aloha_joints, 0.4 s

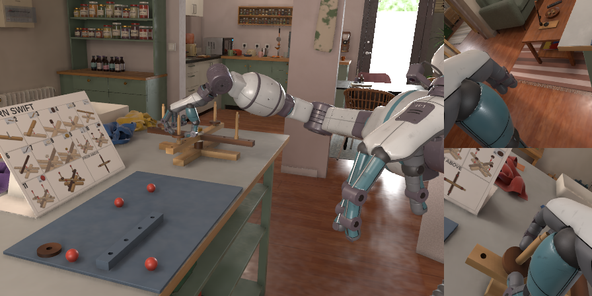R joints -22 72 79 104 60 -77 42, 534 -817 960, 10 -3 -99, 68 -73 9, 24, tips 26 28 134, 25 88 136, 9 56 79. L joints 145 54 -74 132 82 -98 77, 585 138 1090, 0 0 -100, -100 0 0, 119, tips 21 14 152, 30 -130 154, 6 -130 154. Torso joints 271. Base. Camera 1025 494 1331, -43 -86 -28, -90 44 3
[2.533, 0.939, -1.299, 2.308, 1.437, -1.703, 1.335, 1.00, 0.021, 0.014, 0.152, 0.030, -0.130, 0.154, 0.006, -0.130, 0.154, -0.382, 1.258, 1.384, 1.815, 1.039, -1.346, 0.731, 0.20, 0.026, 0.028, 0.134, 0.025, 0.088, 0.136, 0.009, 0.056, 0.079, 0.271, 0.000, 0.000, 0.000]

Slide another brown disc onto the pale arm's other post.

[2.533, 0.939, -1.299, 2.309, 1.437, -1.703, 1.335, 1.00, 0.021, 0.014, 0.152, 0.030, -0.130, 0.154, 0.006, -0.130, 0.154, -0.383, 1.246, 1.359, 1.823, 1.030, -1.320, 0.741, 0.08, 0.029, 0.051, 0.124, 0.029, 0.066, 0.126, 0.009, 0.056, 0.078, 0.271, 0.000, 0.000, 0.000]
